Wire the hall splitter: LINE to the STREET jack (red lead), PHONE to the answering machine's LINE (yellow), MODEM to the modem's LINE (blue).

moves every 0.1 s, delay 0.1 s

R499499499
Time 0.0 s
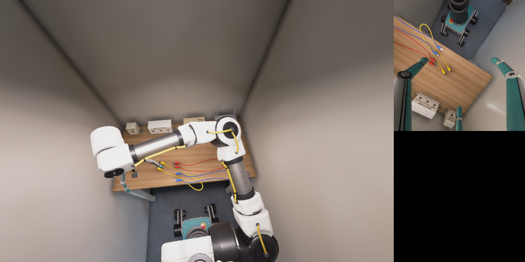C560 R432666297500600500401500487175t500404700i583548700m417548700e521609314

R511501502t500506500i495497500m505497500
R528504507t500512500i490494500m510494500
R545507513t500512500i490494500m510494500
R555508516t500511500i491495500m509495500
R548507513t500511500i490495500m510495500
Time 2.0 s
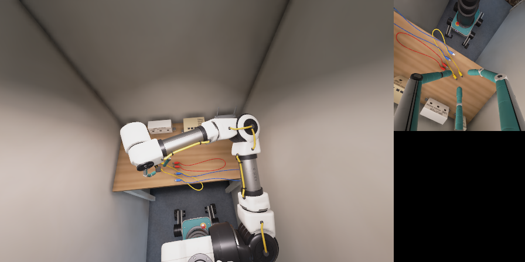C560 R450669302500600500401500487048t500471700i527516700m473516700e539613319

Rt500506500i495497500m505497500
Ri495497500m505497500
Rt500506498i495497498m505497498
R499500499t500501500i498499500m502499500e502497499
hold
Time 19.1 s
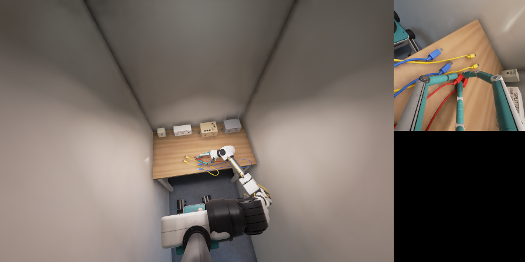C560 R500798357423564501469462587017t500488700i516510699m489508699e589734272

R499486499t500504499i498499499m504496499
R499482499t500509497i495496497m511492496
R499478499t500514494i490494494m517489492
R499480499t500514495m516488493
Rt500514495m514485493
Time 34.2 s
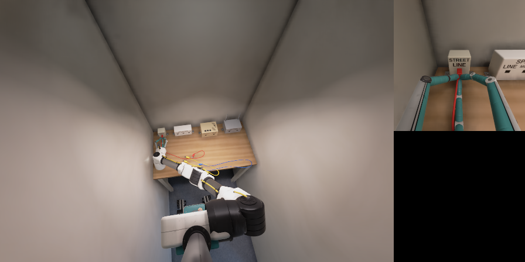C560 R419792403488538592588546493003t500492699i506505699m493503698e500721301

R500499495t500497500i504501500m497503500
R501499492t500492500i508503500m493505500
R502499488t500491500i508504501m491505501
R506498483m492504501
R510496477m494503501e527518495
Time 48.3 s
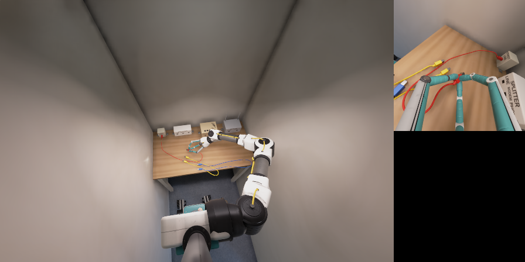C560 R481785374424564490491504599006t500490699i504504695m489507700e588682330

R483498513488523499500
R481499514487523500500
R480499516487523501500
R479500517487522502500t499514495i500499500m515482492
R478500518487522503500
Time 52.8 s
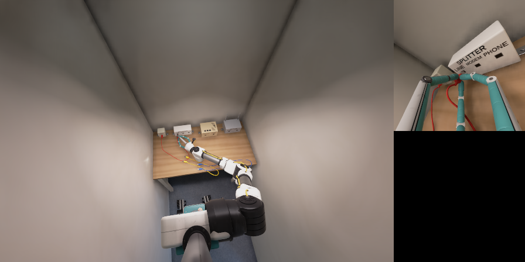C560 R455790407436525573532595496007t500492700i506504697m492511700e566726307

R495502504t500508497
R495502503
R497501502t500509497
R500501502501498500500t500510497i498499500m509489496
R502500503501496500500t500511496i496498499m511487495
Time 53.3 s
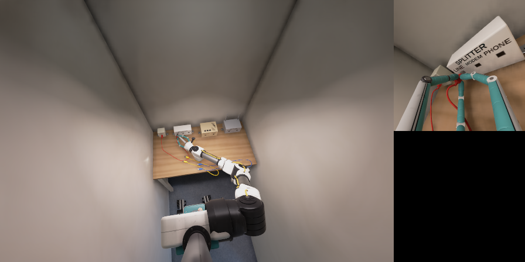C560 R454791409436525572531595495008t500491700i508504697m492511700e564727308

R503502504500494500500
R503502505500494500500
R503502505500494500500i497499499m511488495
R502502505500495500500
R501501505
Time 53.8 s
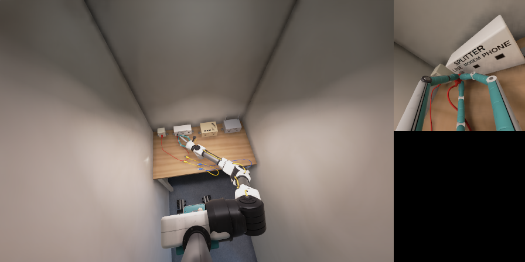C560 R454791410430524567531595498007t500492699i507504697m492511700e563728306

R500501505t500511496i496498498m512486494
R499501505
Rt500512496i495498499
Rt500513496i493497498m514484493
Rt500515495i492496497m516483492
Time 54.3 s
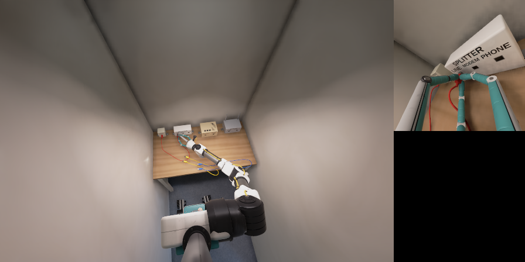C560 R454792411429524566531595499007t500492699i507503696m493512700e561730305

hold
R499499503t500514495m515484492
Ri493497498
hold
R499499502t500511496i495498498m513486493
R499499500t500503498i500501500m505491496
R496496498501502497500t500493500i506504503m496497499
R494495495503504492500t500490501i508506504m492499500
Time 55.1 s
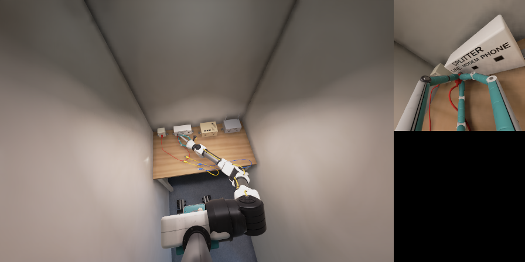C560 R455792411429524566531595499007t500492699i507503696m493512700e561730304

R494495493505507487500t500491501i509506503m491498500
R495498490505509483500i504503501m492496500
R498500490506510480500t500499500m495495500
R497500490506510479500m497495500
R497500491506510478500t500501500i500499500
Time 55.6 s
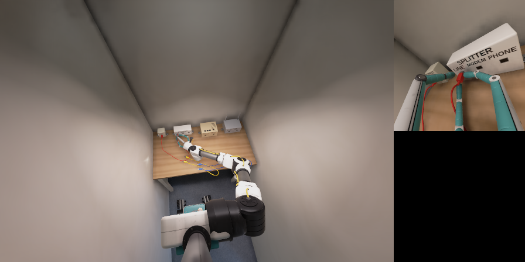C560 R453791409441531575548588501026t500481700i516510700m482509700e563719316

R496500491506510478500m500499500
R496500492506511478500m501501500
R495500492506511479500m502501500
R494500492507511479500m502501500
R494499493507511479500
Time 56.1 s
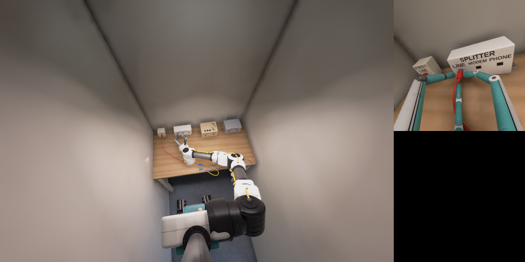C560 R454792406463538584571570500024t500482700i516509700m483508700e556716321

R494499492507511479500m501501500e466512491
R495500492507511479500e465516485
R496500493505509483500m500501500e470516484
R498500495503506489500
R499499497502503494500m499501500
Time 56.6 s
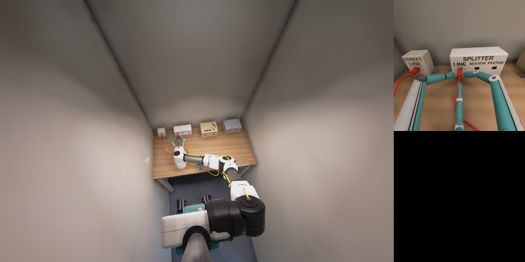C560 R454792405483538591586551495023t500482700i516509700m485509699e543720318

hold
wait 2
Rm498501500
R499499499t500505500i495497500m503498500
Re500504496
R499500500t500505500i495497500m503498500
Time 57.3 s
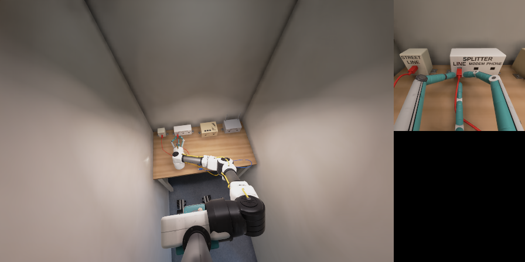C560 R454793404487537592588546493021t500483700i515508700m485509699e541722317

R499499501t500504500i496498500m504497500e501507493
R500499502t500503499i495498498m504497499e501506494
R500498504t500508497i489494495m510494496
R501498508t500509497i488493495m510494496
R502498512t500509497m510494496e499501499
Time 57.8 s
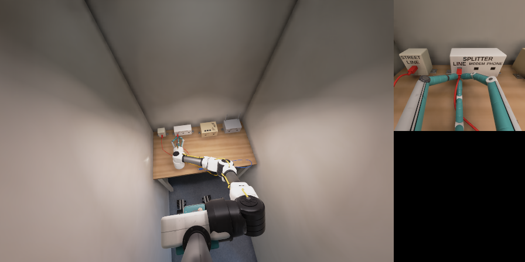C560 R454793405487537592588547493007t500489699i508506699m492505698e541724315

R503499515t500511496i486490494m512493495e498501498
R504499519t500513496i485488493m513492494e497502498
R505500520i484487493m514491494e497501499
R505500518
hold
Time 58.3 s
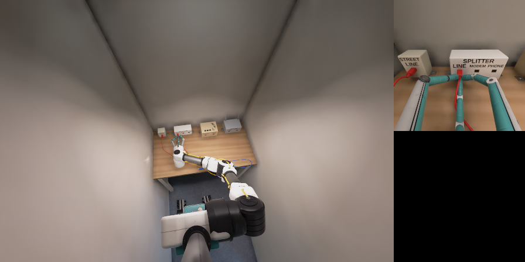C559 R454792409486537592588547494006t500491697i506509699m494506698e541725315

R504499516
R503499512
R502499505
R501500499
R500500495
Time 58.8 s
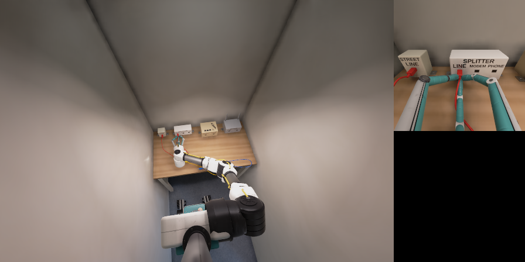C559 R454792409486537592588547494006t500491698i506509699m494505698e541725314

R499500493
hold
Rt500512496i487488493m511493495
Rt500511496i489489494m509494496
Rt500509498i493492497m505496498
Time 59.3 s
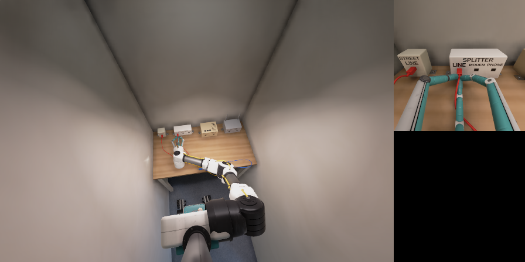C560 R454793406487537592588546494001t500490699i503506698m496503697e541726311

Rt500507498i495494498m503497499
Rt500506498i497494498m502498499
R499498496t500504498i498495498m501499499
R500498495t500499499i503498499m496501500
R500498491t500493500i509502500m491505501
R501498487t500491501i511503501m489506502
R505498482i509504501m490505502e511502497
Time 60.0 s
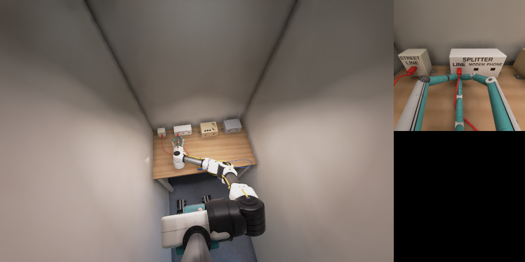C560 R454792405487537592588547493007t500489698i508505698m493505698e542726311

R510498477i504502501m493504502e518503496
R514489473m494503501
R514474473
R511467477501503497500
R505470482504507492500m502499500
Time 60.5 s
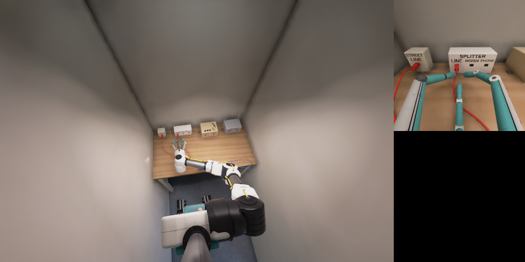C560 R458790397487537592588546493026t500482700i516509700m481511700e549728309

R501478483506510486500m503498500e478503498
R501484479508511481500e470504496
R505487471509508479500m502499500e477505494
R511489463509504478500e492505492
R517492456508497478500e510505493
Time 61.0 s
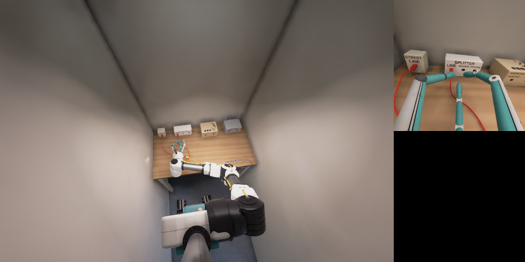C560 R461781389503532595594531487024t500482700i516509700m484509700e545729308

R520494453508492479500e526503495
R523497454507487481500e539499498
R524498457506483483500e546495500
R524499461505481485500e550490502
R523500464504480486500e551486504
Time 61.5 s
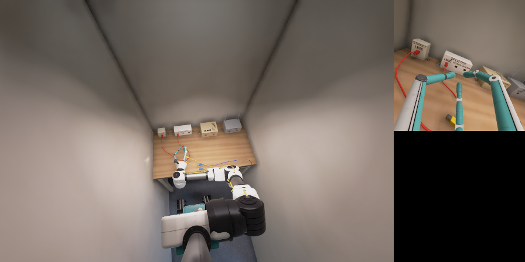C560 R469778373499521598600505500024t500482700i516509700m484509700e555729307

R523500468503479486500
R522501471503479487500
R521501475503478487500
R520502477502478488500
R519501480502478488500e544469510
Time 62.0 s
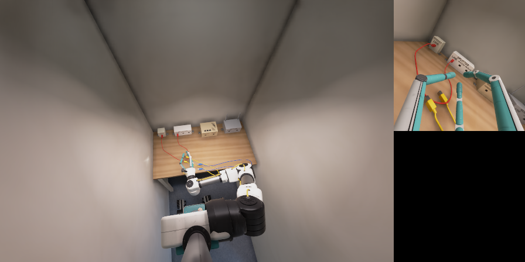C560 R475778361478519596596488525024t500482700i516509700m484509700e574723308

R519502482502478488500
R518502485502477488500
R517502487501477488500
R516502489500478487500
R514502490500478487500
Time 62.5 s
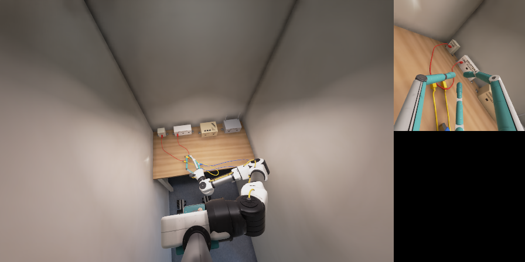C560 R481779353451523584579471554024t500482700i516509700m484509700e589711312

R512503492500478487500e528460511
R511503494499478487500e524459512
R510503496498478487500e521458512
R509503497498478487500e518458512
R507504498497478486500
